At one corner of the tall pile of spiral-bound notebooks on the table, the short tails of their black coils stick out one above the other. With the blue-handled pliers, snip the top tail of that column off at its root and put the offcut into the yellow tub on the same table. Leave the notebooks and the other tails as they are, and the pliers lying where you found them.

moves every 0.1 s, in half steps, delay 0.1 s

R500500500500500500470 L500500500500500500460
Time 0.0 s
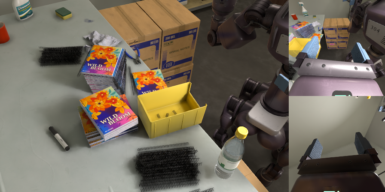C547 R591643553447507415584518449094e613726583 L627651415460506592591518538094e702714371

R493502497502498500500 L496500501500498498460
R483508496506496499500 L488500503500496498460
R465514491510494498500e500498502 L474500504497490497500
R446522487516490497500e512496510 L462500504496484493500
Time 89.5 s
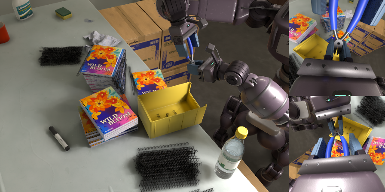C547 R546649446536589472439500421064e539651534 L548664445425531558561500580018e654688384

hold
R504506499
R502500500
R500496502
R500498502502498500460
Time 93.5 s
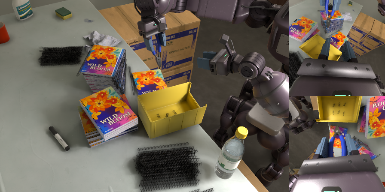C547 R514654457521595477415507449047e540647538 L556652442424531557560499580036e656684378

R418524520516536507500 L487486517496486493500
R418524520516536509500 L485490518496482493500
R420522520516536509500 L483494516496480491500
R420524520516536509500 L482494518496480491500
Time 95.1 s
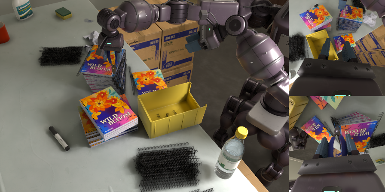C547 R470677467500600500401500512047e538649518 L544646455417554513515500599036e638664395

L500500500
R502498500
hold
hold
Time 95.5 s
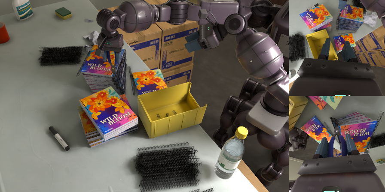C547 R470677467500600500401500513047e538649518 L544646455417555512514500599036e637663395

R500502500
R498504500
R498508498
R496512499
R498514498
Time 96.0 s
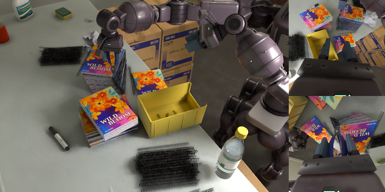C547 R470678467500600500401500513047e538650517 L544646455417555512514500599036e637663395

R496512499
R498510498
R498506498
hold
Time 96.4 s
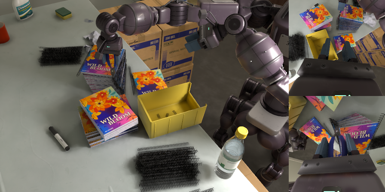C547 R469681467500600500401500513047e538651516 L544646455417555512514500599036e637663395

hold
hold
R500504502
R500508502
R500510502
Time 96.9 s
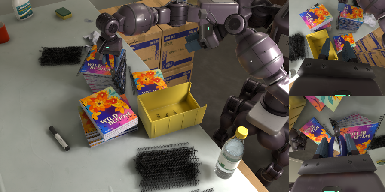C547 R469682467500600500401500513047e538651517 L544646455417554512514500599036e637663395

R500508500500500500535
hold
hold
hold
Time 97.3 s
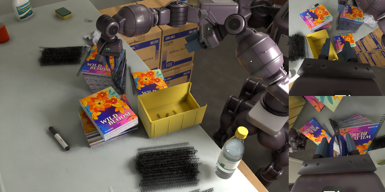C547 R469683467500600500401500513047e538652517 L544646455417555512514500599036e637663395

hold
hold
hold
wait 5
R500504500
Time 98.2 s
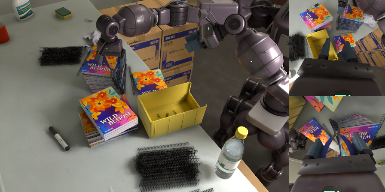C547 R469683467500600500401500513082e538652517 L544646455417555512514500599036e637663395

R500508500
R500512500
R500512500
R500512500
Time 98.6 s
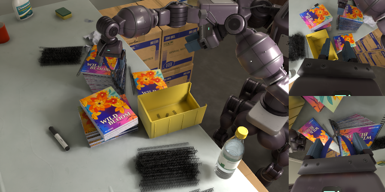C547 R469685467500600500401500513082e538653517 L544646455417555512514500599036e637663395

R500510500
R500508500
R500506500
hold
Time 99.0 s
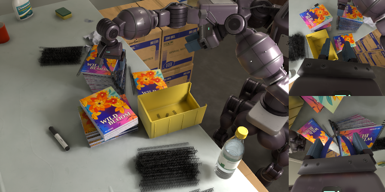C547 R469687467500600500401500513082e538654517 L544646455417555512514500599036e637663395

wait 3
R500502500
R498504500
hold
hold
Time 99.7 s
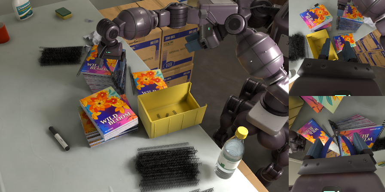C547 R469687467500600500401500513082e538654517 L544646455417554512514500599036e637663395

R500502500
hold
R500506500
R500508500
R500512500
R498512500
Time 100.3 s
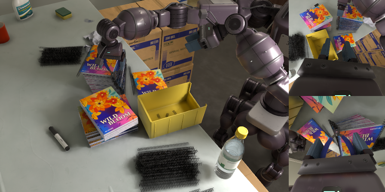C547 R469688467500600500401500513083e538654517 L544646455417554512514500599036e637663395

R498512500
hold
R500510498
hold
R500510498500500500496
R500514500
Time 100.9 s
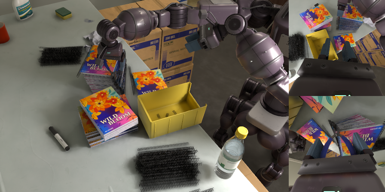C547 R469688467500600500401500513083e538654517 L544646455417554512514500599036e637663395

R500516500e501500504
R498518498
hold
hold
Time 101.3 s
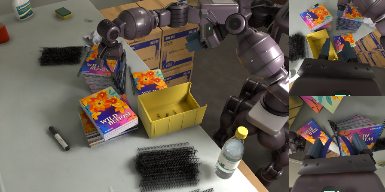C547 R469688467500600500401500513081e539654517 L544646455417554512514500599036e638663395

R498518498500498500496
hold
R500518500500500500500
hold
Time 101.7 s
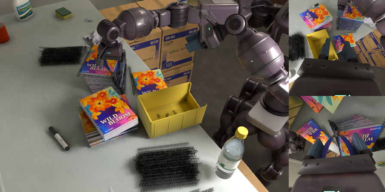C547 R469688467500600500401500513081e539654517 L544646455417554512514500599036e638663395

hold
R498522500500500498504
R498524500
R498526498502500498504
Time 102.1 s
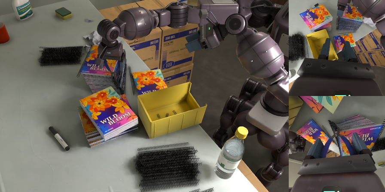C547 R469688467500600499401500513080e539654517 L544646455417554512514500599036e638663395

R498526498
hold
hold
R498528500500498500492
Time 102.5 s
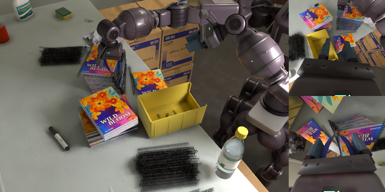C547 R469688467500600500401500513079e539654517 L544646455417554512514500599036e638663395

R498532500
hold
hold
hold
R496536499502500498490
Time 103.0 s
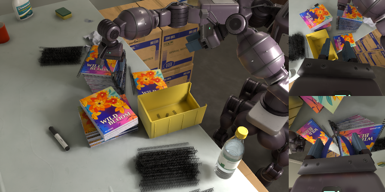C547 R469688467499600499401499513078e539654517 L544646455417554512514500599036e638663395

R496538499
hold
hold
R496534501500500500504
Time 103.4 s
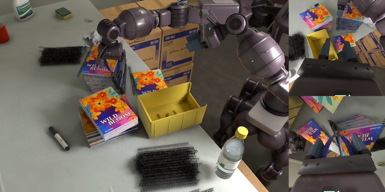C547 R469688467500600499401500513077e539654516 L545646455417554512514500599036e638663395

R498528500
hold
hold
R496528499
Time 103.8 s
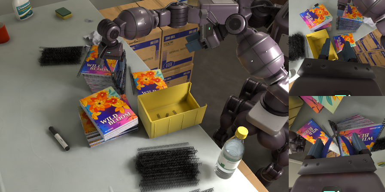C547 R469688467499600499401499513077e539654518 L544646455417554512514500599036e638663395

R496528499
hold
hold
R498522498502500500505
R498518498
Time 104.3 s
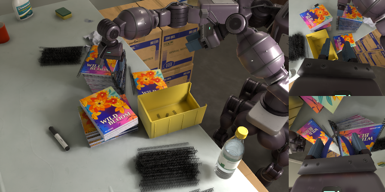C547 R469688467500600499401500513077e539654517 L544646455417554512514500599036e638663395

hold
R498518500
hold
R498518500500500498500
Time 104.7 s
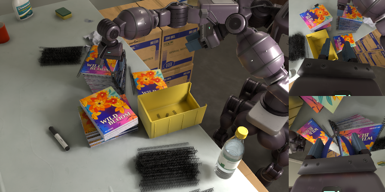C547 R469687467499600500401500513077e539654517 L544646455417554512514500599036e638663395

hold
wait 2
R498514498500500500507
R498510498
hold
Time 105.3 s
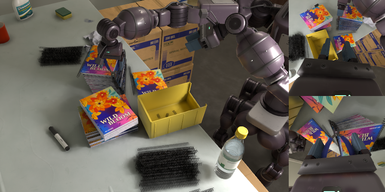C547 R469687467500600499401500513077e539653517 L544646455417554512514500599036e638663395

hold
hold
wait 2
R500508500
R500504500
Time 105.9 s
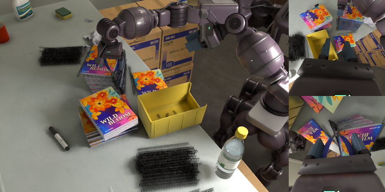C547 R469687467500600499401500513076e539653517 L544646455417554512514500599036e638663395

R500502500
hold
hold
hold
R500504500500500500510
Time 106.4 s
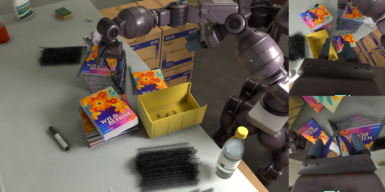C547 R469686467500600499401500513075e539653518 L544646455417554512514500599036e638663395

R500502500502500500507
hold
hold
R500504500
R500500498
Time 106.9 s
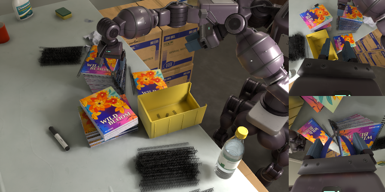C547 R469686467500600500401500513083e539653517 L544646455417554512514500599036e638663395

hold
R501502496
R501506494
R499506494
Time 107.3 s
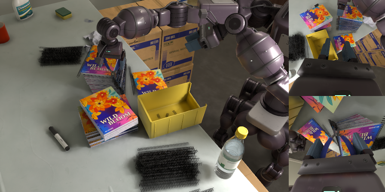C547 R469686466500600500401500513083e539653517 L544646455417554512514500599036e638663395

R500508498
R500510500
R500512500
R500510500
